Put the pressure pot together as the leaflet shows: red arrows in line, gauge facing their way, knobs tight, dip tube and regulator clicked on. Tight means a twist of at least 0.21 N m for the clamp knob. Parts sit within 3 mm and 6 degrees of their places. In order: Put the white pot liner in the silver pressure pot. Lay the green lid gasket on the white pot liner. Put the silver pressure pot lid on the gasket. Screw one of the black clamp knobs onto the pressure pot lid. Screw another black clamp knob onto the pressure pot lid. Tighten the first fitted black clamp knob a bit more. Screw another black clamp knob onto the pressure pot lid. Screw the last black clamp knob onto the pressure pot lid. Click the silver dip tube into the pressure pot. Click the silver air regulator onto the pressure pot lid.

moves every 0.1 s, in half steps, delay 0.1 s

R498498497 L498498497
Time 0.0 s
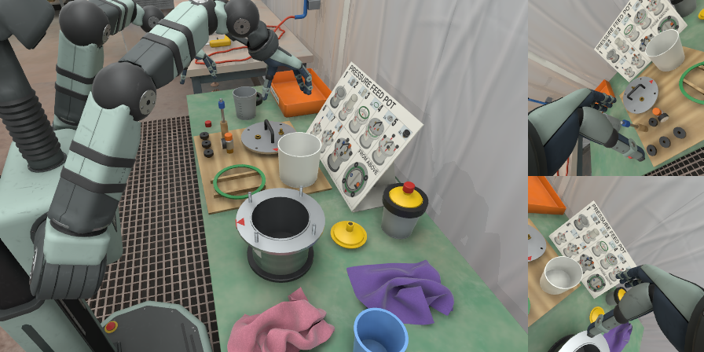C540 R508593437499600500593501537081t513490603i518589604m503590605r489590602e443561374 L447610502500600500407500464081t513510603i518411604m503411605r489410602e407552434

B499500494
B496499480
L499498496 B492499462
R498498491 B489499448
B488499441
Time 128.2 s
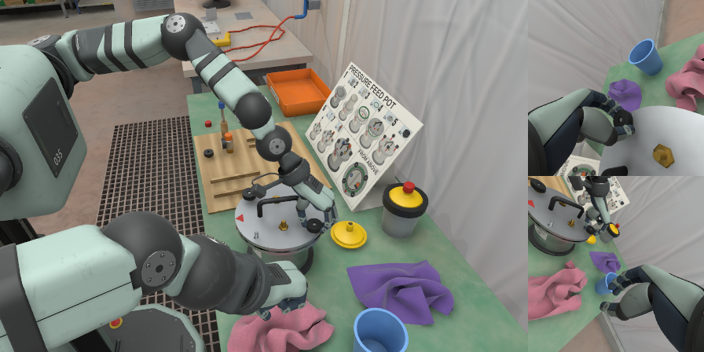C540 R500617317500600500584500555022t513522605i520556605m505556605r492534556e427549263 L522640376500600500409500542024t517480604i520443606m505444605r492464547e456558432

L495500504500514500500
L495500504500514500500t490473490
L495500504500514500500
L495500504501514502500t489473489i499517494
L495500504501514502500
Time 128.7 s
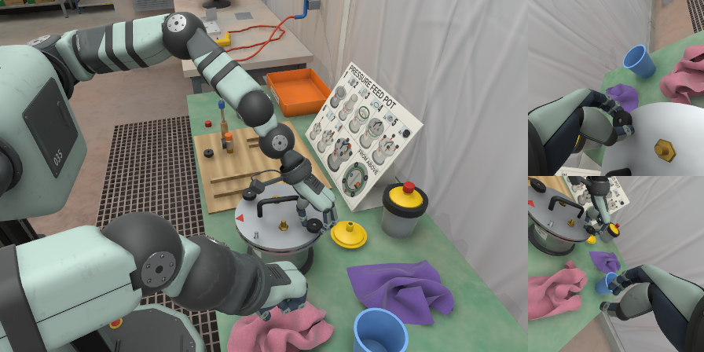C540 R500617317500600500584500555022t513522605i520556605m505556605r492534556e427549263 L521640375500600500414500551024t517480604i519443605m505443605r492464547e456558434

L497498502499496498500
hold
Lt490473489i497515495
hold
Lt493474490i497512496m500515494
Lt495487496i499506498m500508497
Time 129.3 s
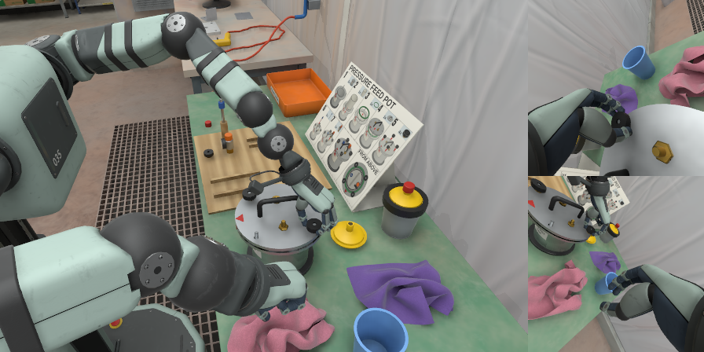C540 R500617317500600500584500555022t513522605i520556605m505556605r492534556e427549263 L521640375500600499414501551024t512480604i521445605m505442605r492464547e456558434

Lt501500500i501500500m500501500
Lm500499500
Lt499500500i500499500
Lt498500500m500499500
Lt498501500i499500500m500499500
Lt498505500i499496500m500495500
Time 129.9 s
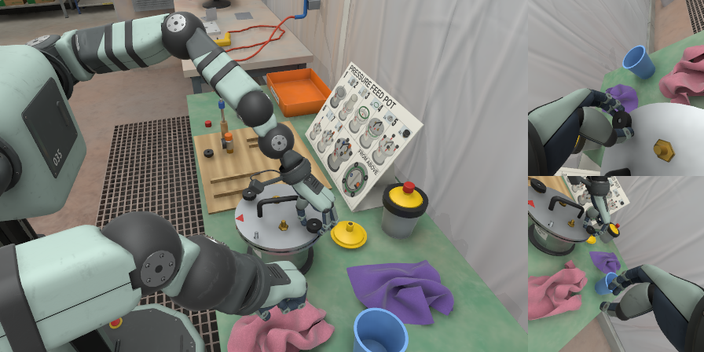C540 R500616317500600500584500555022t513522605i520556605m505556605r492534556e427549263 L521640375500600499414501552029t514482604i522442605m505440605r492464547e456558434

Lt498507500i499491500m500492500r500501504
Li499491500m500494500r500502505
Lt500502500i499495500m500498500r500502506
Li499499500r500501505
Lt501499500i499501500
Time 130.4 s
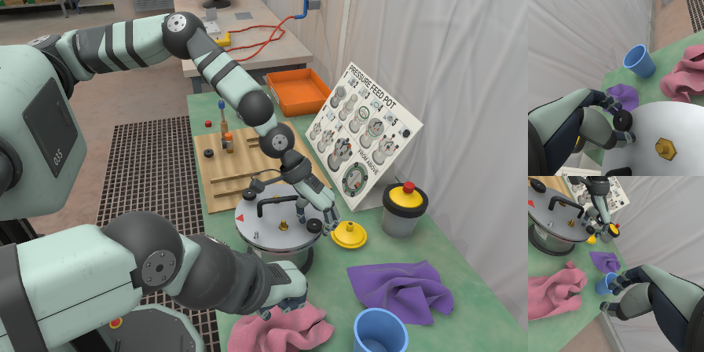C540 R500616317500600500584500555022t513522605i520556605m505556605r492534556e427549263 L522640376500600499414501552042t512488604i521433605m505433605r492466553e456558434

hold
Lt500499500
L495484504
L492460506
L486450511500492500500
L477460515500478500500
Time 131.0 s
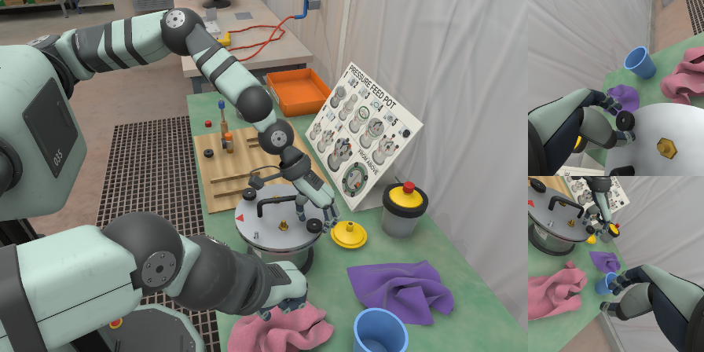C540 R500617317500600500584500555022t513522605i520556605m505556605r492534556e427549263 L521636376501600499414501552041t513487604i520434605m505434605r492466555e455555435

L470472520500468500500
L467478525500466500500
L465482527500466500500
L465484527500464500500
L467484525500464500500
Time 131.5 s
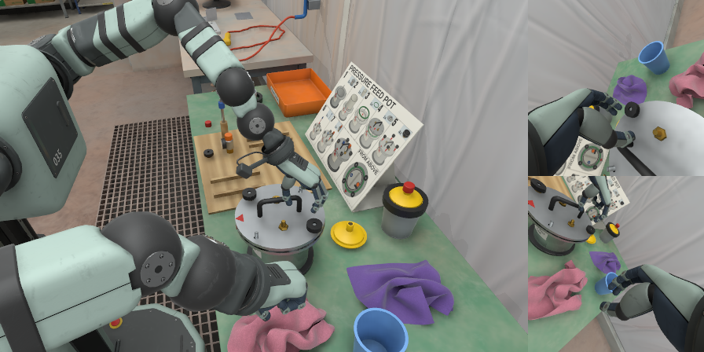C540 R500617317500600500584500555022t513522605i520556605m505556605r492534556e427549263 L514629381500600499404501527041t512487604i520434605m505434605r492466555e453547438

L465484524500464500500e496490495
L465484527501464502500e497490492
L465484527501464502500e497490490
L467484525502464499500
L467484525502464499500
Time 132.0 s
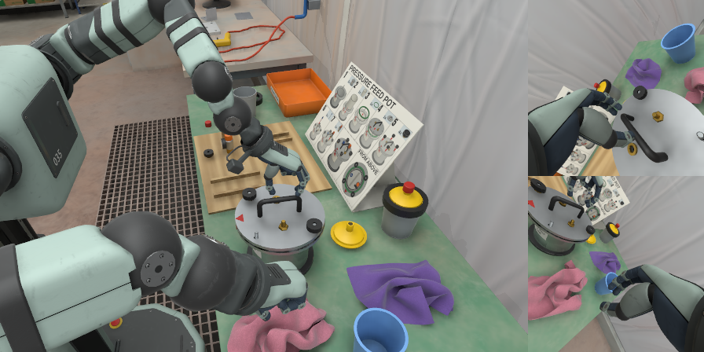C540 R500616317500600500584500555022t513522605i520556605m505556605r492534556e427549263 L505625388500600500400500494041t512487604i520434605m505434605r492466555e451543438

L465484527500466500500
L464486525500466500500e490478477
L464492525500464500500e487472470
L463496528500464500500e487474467
L463504528500466500500e490480470
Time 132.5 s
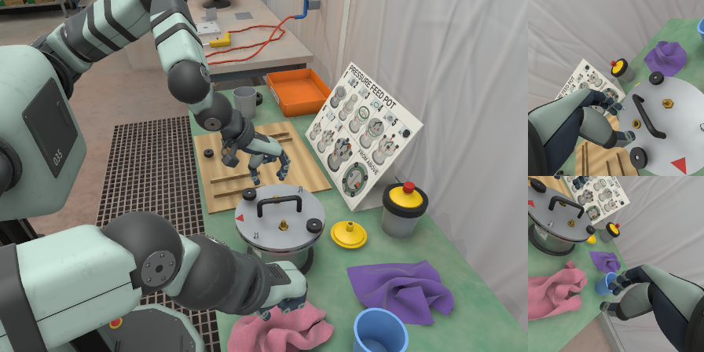C540 R500617317500600500584500555022t513522605i520556605m505556605r492534556e427549263 L497622395501600500407500462041t512487604i520434605m505434605r492466555e449537433

L463512528500468500500e491488472
L465536527500476500500e494496469
L468566524501488502500e505516471
L476574518e517534479
L487564510
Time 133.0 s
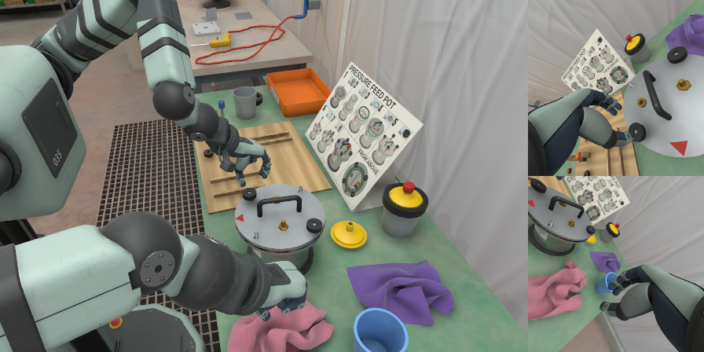C540 R500617317500600500584500555022t513522605i520556605m505556605r492534556e427549263 L489627401500600500419500442041t512487604i520434605m505434605r492466555e447535426

L495542504
L498518501
hold
L496498501
hold
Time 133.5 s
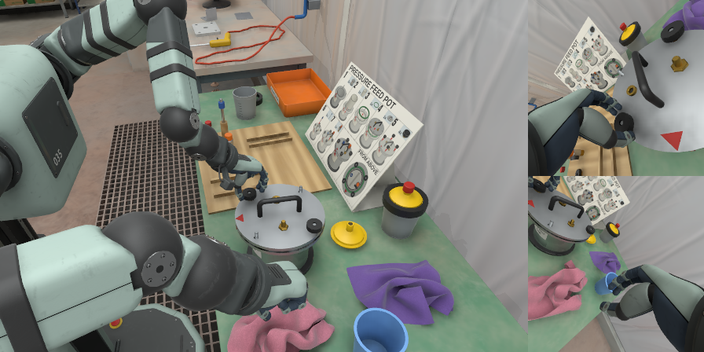C540 R500617317500600500584500555022t513522605i520556605m505556605r492534556e427549263 L487640403500600501419500441041t512487604i520434605m505434605r492466555e450541424

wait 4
L498498501
hold
hold
L496502501t500498500i500502500m500502500
L494504499t500495500i500505500m500505500
Li500505500m500505500
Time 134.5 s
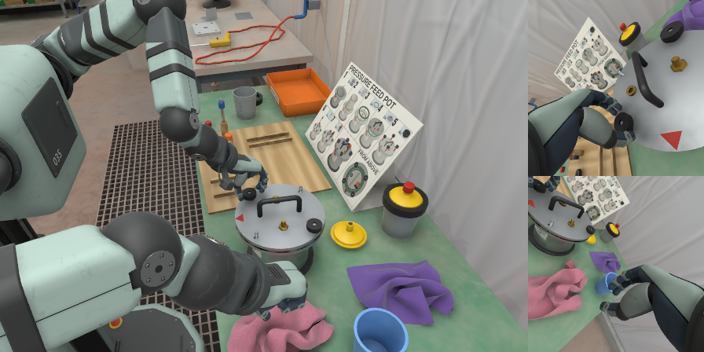C540 R500616317500600500584500555022t513522605i520556605m505556605r492534556e427549263 L487640402500600500419500441040t512487604i520435605m505434605r492466555e450541424

L496500501t500496500i500505500m500505500
Lt500501500i500505500m500505500
Lt500501500i500505500m500505500
Li500505500m500505500
Lt500494499i500503499m500503499
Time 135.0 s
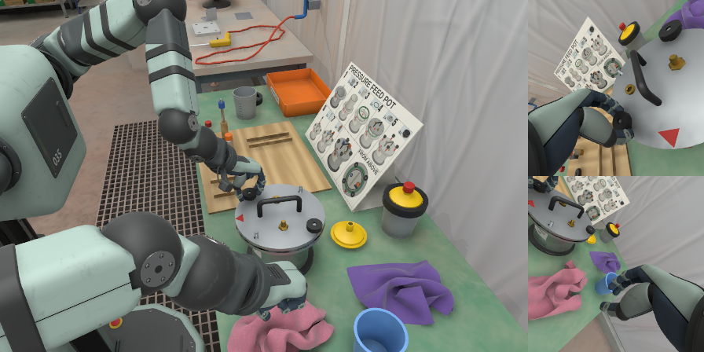C540 R500616317500600500584500555022t513522605i520556605m505556605r492534556e427549263 L486640402500600501419500441030t513484605i520441605m505441606r492466555e450541423

Lt501482496i499507498m500507497r500500498
Lt503472492i498512496m500512495
Lt503471490i498514495m500513494r500500497
Lt503471490i498516495m499515494
L498498501499502498500r500500498
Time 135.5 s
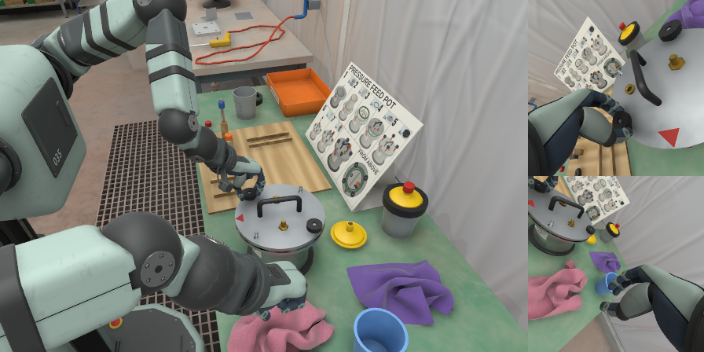C540 R500616317500600500584500555022t513522605i520556605m505556605r492534556e427549263 L486640402500600501419500441025t512481604i520444605m505443605r492466552e450541423

L498498501499516498500r500500498
L497498502500530500500r500500498
L497498502500538500500
L496498501500540500500m501514494r500500498
L496498501500538500500
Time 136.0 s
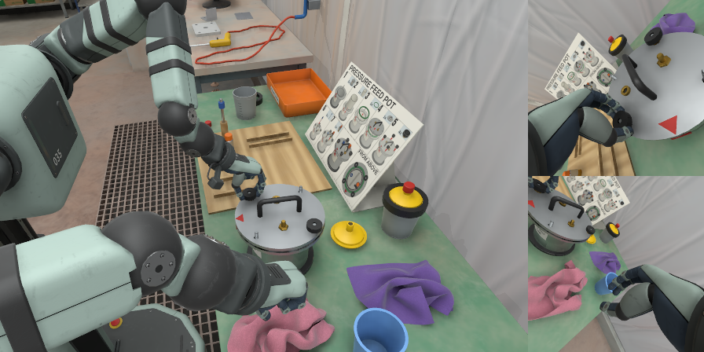C540 R500616317500600500584500555022t513522605i520556605m505556605r492534556e427549263 L486640402500600500408500461024t514481604i521444605m504444605r492466550e450539427

L496500501500538500500
L496500501500540500500t500472490r500499499
L496500501500540500500
L496500501500540500500
L496500501500538500500
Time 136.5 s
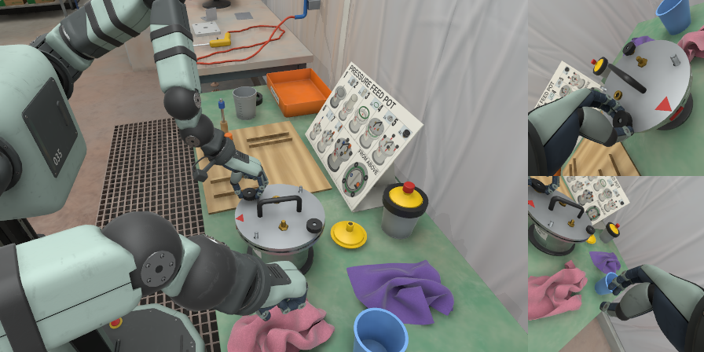C540 R500617317500600500584500555022t513522605i520556605m505556605r492534556e427549263 L486640402501600501400501495024t515481604i521444605m504444605r492465548e449537438

L494500502500538500500t499472490r500499499
L494500502498540501500
L494500502500540503500
L494502502501540502500
L494502502500540500500t498472490r500499500e492514546
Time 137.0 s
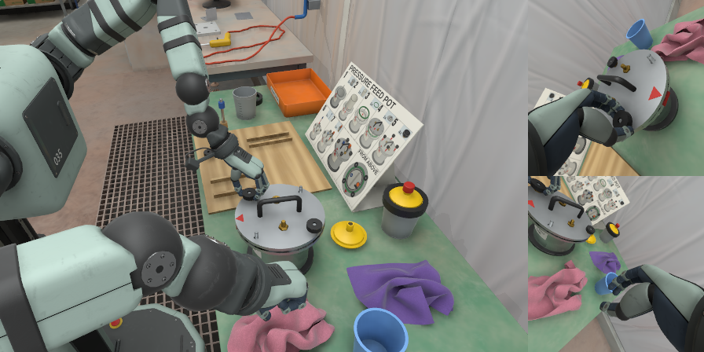C540 R500617317500600500584500555022t513522605i520556605m505556605r492534556e427549263 L486640402500600500404500527024t515481604i521444605m504444605r492464547e446537451

L492502503500540500500
L492502503500540500500
L492502503501540502500
L492502503501540502500t496472490
L492502503500538503500
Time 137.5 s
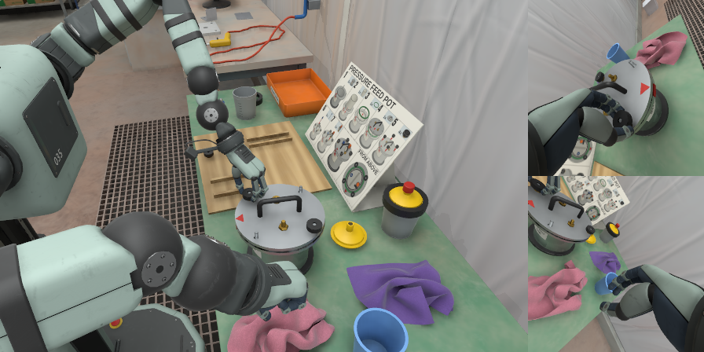C540 R500617317500600500584500555022t513522605i520556605m505556605r492534556e427549263 L486640402501600500421501562024t515480604i521444605m504444605r492463547e444539460

L492502503500530503500
L492502503501522502500
L492502503500516500500
L492502503500514500500
L492502503501514502500t495472490
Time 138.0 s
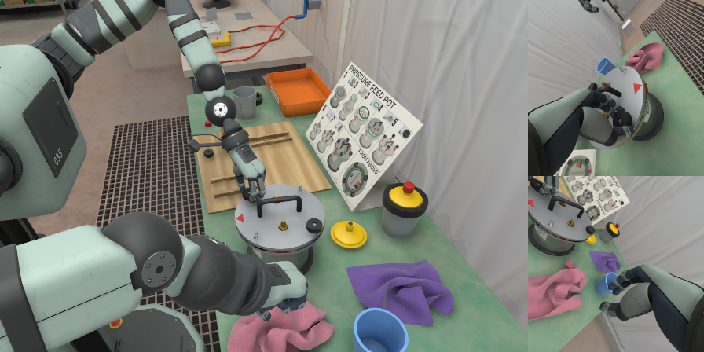C540 R500617317500600500584500555022t513522605i520556605m505556605r492534556e427549263 L486640402501600499436501577024t515480604i521444605m504444605r492463547e443540463

L492502503501516502500
L492502503501516502500
L492502503501514502500t494472490
L492502503501514502500
L494502505501516502500
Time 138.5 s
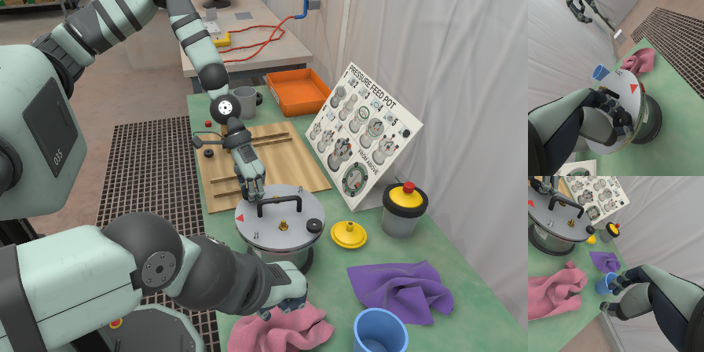C540 R500617317500600500584500555022t513522605i520556605m505556605r492534556e427549263 L486640402501600500446501584024t515480604i521444605m504444605r492463547e443540464

L492502506501516502500t493472489
L491502504501516502500
L492502503501514502500
L492502503501514502500
L492502503501516502500t492473489e504510502
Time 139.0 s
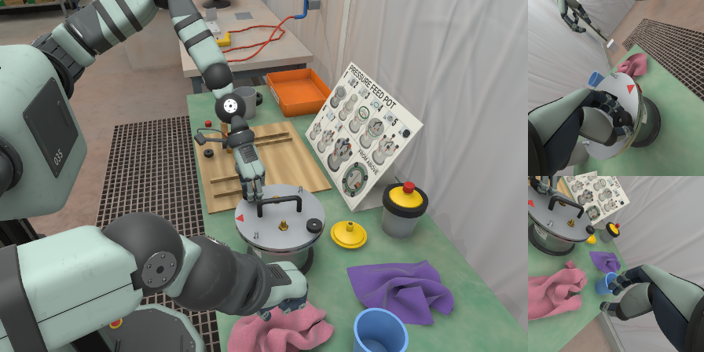C540 R500617317500600500584500555022t513522605i520556605m505556605r492534556e427549263 L486640402502600500456501590024t515480604i521443605m504444605r492463547e443541464

L492502503501516502500
L492502503501516502500
L492502503501516502500
L491502504501516502500t491473489
L491502504501516502500
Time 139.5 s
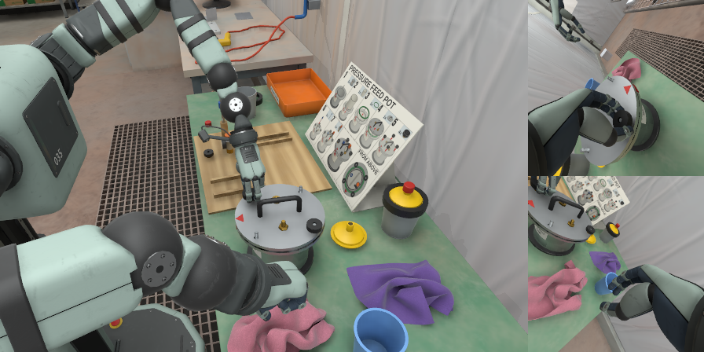C540 R500617317500600500584500555022t513522605i520556605m505556605r492534556e427549263 L486640402502600500466501594024t515480604i521443606m504444605r492463547e444542464

L494502505502516503500
L494502505502514503500
L491502504501514502500t490473489m502513495
L491502504501516502500
L491502504501516502500
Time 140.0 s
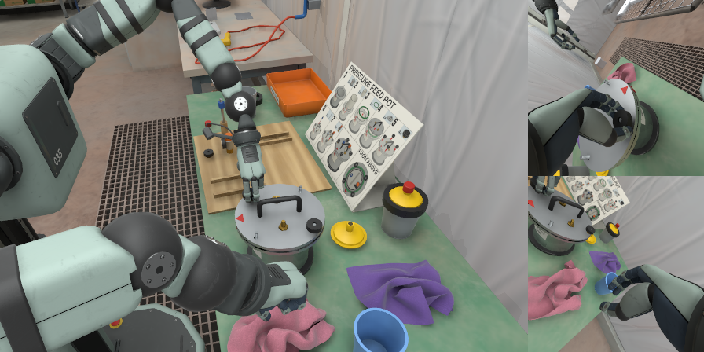C540 R500617317500600500584500555022t513522605i520556605m505556605r492534556e427549263 L486640402502600500478501598025t514480604i521443606m504443605r492463547e445542463

L500498503499494498500
hold
L501498504
hold
hold
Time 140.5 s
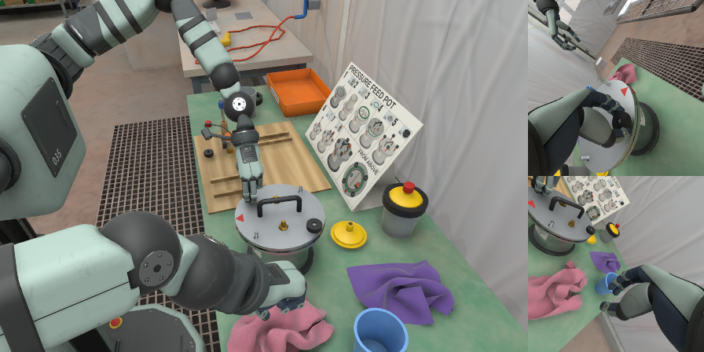C540 R500616317500600500584500555022t513522605i520556605m505556605r492534556e427549263 L486640402502600499477502597025t511480604i521444605m507442606r492463547e444543463

L498500501500500500500
Lt494473490
hold
hold
L498498501500500500500
Lt496472490
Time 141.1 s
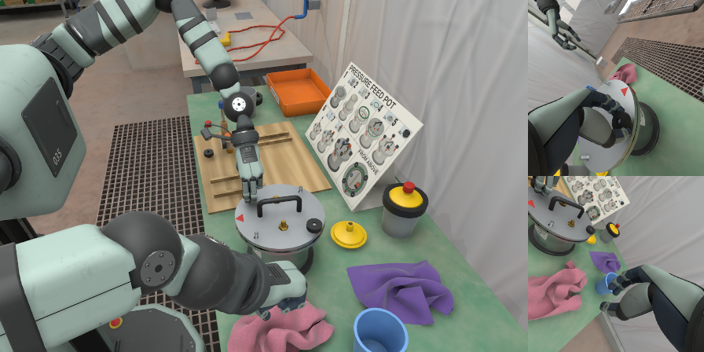C540 R500616317500600500584500555022t513522605i520556605m505556605r492534556e427549263 L486640402502600498476502597025t511481604i521444605m507442606r492463547e444543463

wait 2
Lt497479494i498511497m499511496
Lt498493499i499504499m500504499
Lt499500500i500499500m500499500
Lt499500500
L497500502t499500500i500499500m500499500
Lt499500500i500499500m500499500
